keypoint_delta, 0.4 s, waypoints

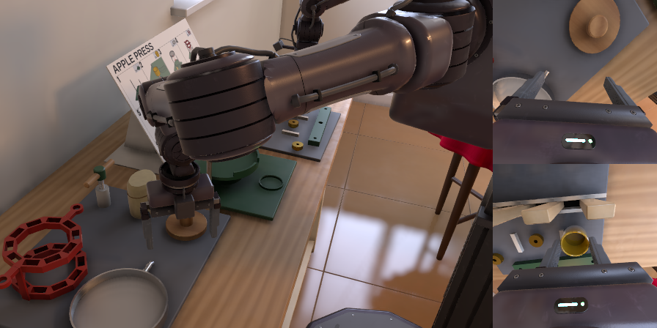R 195 594 1296, 0 100 0, 34 0 94, 51. L -92 597 657, 0 100 0, 95 0 31, 110. Base. Camera 663, 3 55 84, 100 -5 0

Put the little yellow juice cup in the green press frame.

R461453358515500499484501497 L500500500500500499500500499 B500500500
